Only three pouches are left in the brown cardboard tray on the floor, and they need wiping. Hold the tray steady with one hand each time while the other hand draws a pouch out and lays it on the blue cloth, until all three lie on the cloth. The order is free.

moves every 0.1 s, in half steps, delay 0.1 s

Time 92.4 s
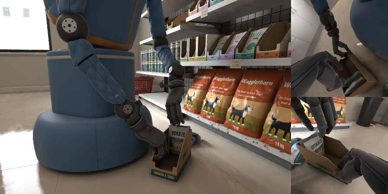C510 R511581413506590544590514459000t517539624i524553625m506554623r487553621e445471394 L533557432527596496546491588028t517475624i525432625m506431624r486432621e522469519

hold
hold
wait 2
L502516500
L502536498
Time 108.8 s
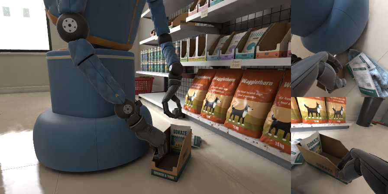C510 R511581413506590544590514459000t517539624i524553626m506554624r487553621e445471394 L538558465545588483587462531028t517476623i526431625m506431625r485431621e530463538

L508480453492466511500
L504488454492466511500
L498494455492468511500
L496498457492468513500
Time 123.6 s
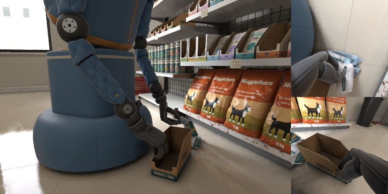C510 R511581413506590544590514459000t517539624i524553626m506554624r487553621e445471394 L544576484582540459541409493000t521460624i524444626m506452625r487452621e490467528

Le500504486
hold
hold
L500498500
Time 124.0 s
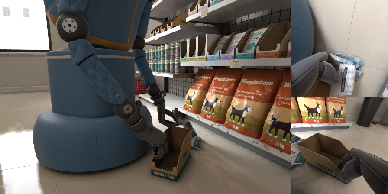C510 R511581413506590544590514459000t517539624i524553626m506554624r487553621e445471394 L542578484582541460542409493000t521460624i524444626m506452625r487452621e488468524

hold
hold
hold
hold
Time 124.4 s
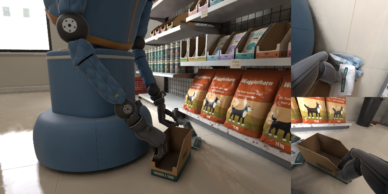C510 R511581413506590544590514459000t517539624i524553626m506554624r487553621e445471394 L542578484582541460542409492000t521461624i524444626m506452625r487452621e488467524

hold
L494500501499500504500
L486504502501500506500
L483506504501500506500
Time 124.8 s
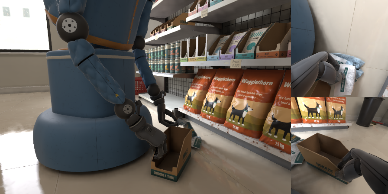C510 R511581413506590544590514459000t517539624i524553626m506554624r487553621e445471394 L541578484581542460543410493000t521461624i524444626m506452625r487452621e489467525

L482504502501500508500
L484504502501500508500
L488504502501500506500
L492502501
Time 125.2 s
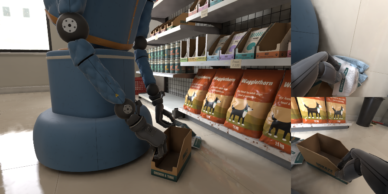C510 R511581413506590544590514459000t517539624i524553626m506554624r487553621e445471394 L537580485579547460548413492000t521461624i524444626m506452624r487452621e492467528

hold
hold
Rt503516494m500498499
hold
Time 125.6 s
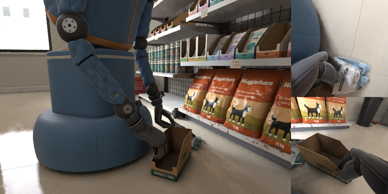C510 R511581413506590544590514459000t517539624i524553626m506554624r487553621e445471394 L536580485578548460549413491000t521462624i524446626m506453624r487452621e492467528

hold
hold
hold
hold
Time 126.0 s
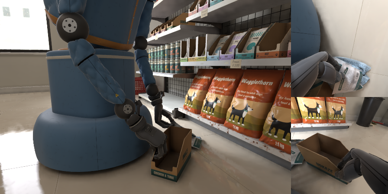C510 R511581413506590544590514459000t517539624i524553626m506554624r487553621e445471394 L536580485578548460549413491000t522460624i524444626m506454624r487452621e492467528

hold
Lt497487495i499514495m500502499r500499500
Lt497497498i500503499m500494500r499491501
Lt497513500i501487500m500482500r498479501
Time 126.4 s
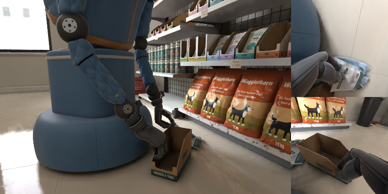C510 R511581413506590544590514459000t517539624i524553626m506554624r487553621e445471394 L536580485578548460549413491000t520460624i524445626m506451625r487452621e492467528

Lt496522500i502481499m500478500r498475500
Lt498523500i502479499m500477500r498483500
Lt499513500i502483497m500487500r499491499
Li501493498r500496499
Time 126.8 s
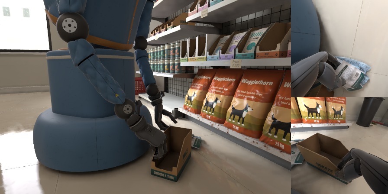C510 R511581413506590544590514459000t517539624i524553626m506554624r487553621e445471394 L536580485578548460549413491032t517478624i526428626m506430625r485428622e492467528

Li500499499r500497499
Li500503501
hold
L500496500
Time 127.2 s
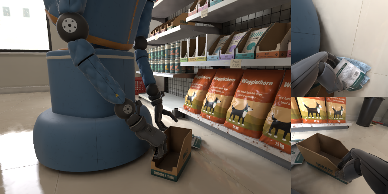C510 R511581413506590544590514459000t517539624i524553626m506554624r487553621e445471394 L536580485578548460549413491043t517483624i526423624m506424625r485424621e492467528

hold
L500496500500500502500
L496496503500500512500
L489498509503500523500
